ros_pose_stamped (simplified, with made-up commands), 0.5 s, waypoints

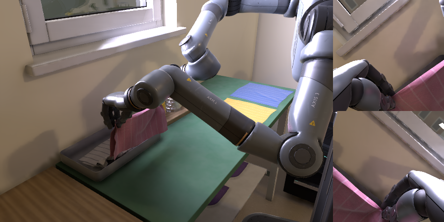R 533 155 969, 34 -9 -94, 91 -21 35, 0, tips 16 44 123, 24 54 124, 6 55 125, -13 49 121. L 583 339 970, 33 -12 -94, -89 30 -35, 0, tips 16 -43 124, 24 -54 124, 6 -53 126, -13 -47 121. Base. Camera 182 950 1344, 34 -84 -43, -93 -36 -3
right_pose: {position: {x: 0.5325, y: 0.1547, z: 0.9687}, orientation: {x: 0.769, y: 0.614, z: 0.107, w: 0.143}}
right_gripper: {position: 0.0000}
right_thumb: {thumb_x: 0.0157, thumb_y: 0.0437, thumb_z: 0.1231}
right_index: {index_x: 0.0241, index_y: 0.0538, index_z: 0.1239}
right_middle: {middle_x: 0.0056, middle_y: 0.0550, middle_z: 0.1252}
right_ring: {ring_x: -0.0127, ring_y: 0.0488, ring_z: 0.1205}
left_pose: {position: {x: 0.5835, y: 0.3391, z: 0.9705}, orientation: {x: -0.573, y: 0.800, z: -0.147, w: 0.101}}
left_gripper: {position: 0.0000}
left_thumb: {thumb_x: 0.0156, thumb_y: -0.0427, thumb_z: 0.1236}
left_index: {index_x: 0.0241, index_y: -0.0541, index_z: 0.1241}
left_middle: {middle_x: 0.0056, middle_y: -0.0529, middle_z: 0.1257}
left_ring: {ring_x: -0.0126, ring_y: -0.0474, ring_z: 0.1208}
base: {forward: 0.0000, left: 0.0000, turn_left: 0.000}

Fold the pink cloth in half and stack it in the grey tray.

right_pose: {position: {x: 0.6255, y: 0.1422, z: 0.9628}, orientation: {x: 0.754, y: 0.604, z: 0.159, w: 0.201}}
right_gripper: {position: 0.0006}
right_thumb: {thumb_x: 0.0228, thumb_y: 0.0818, thumb_z: 0.0999}
right_index: {index_x: 0.0223, index_y: 0.0340, index_z: 0.1132}
right_middle: {middle_x: 0.0056, middle_y: 0.0402, middle_z: 0.1175}
right_ring: {ring_x: -0.0132, ring_y: 0.0487, ring_z: 0.1206}
left_pose: {position: {x: 0.6774, y: 0.3258, z: 0.9636}, orientation: {x: -0.562, y: 0.786, z: -0.211, w: 0.147}}
left_thumb: {thumb_x: 0.0234, thumb_y: -0.0823, thumb_z: 0.0997}
left_index: {index_x: 0.0223, index_y: -0.0332, index_z: 0.1134}
left_middle: {middle_x: 0.0056, middle_y: -0.0372, middle_z: 0.1175}
left_ring: {ring_x: -0.0127, ring_y: -0.0473, ring_z: 0.1205}
base: {forward: 0.0001, left: 0.0000, turn_left: -0.001}
